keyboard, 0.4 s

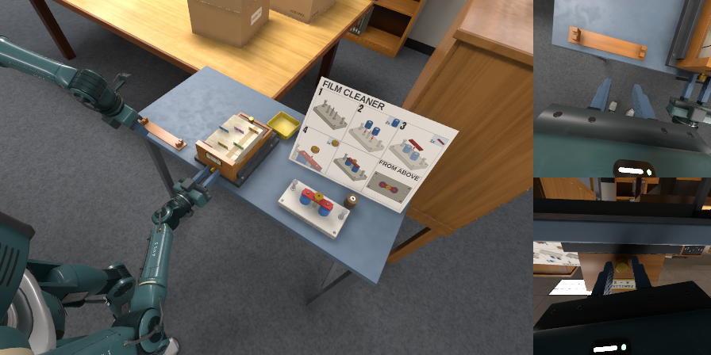R -130 733 495, 54 0 84, -81 26 52, 32. L -352 628 577, 17 95 27, 83 1 -55, 37. Base. Camera 771, 6 83 55, 100 -7 0

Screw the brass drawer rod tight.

R> k26 l40
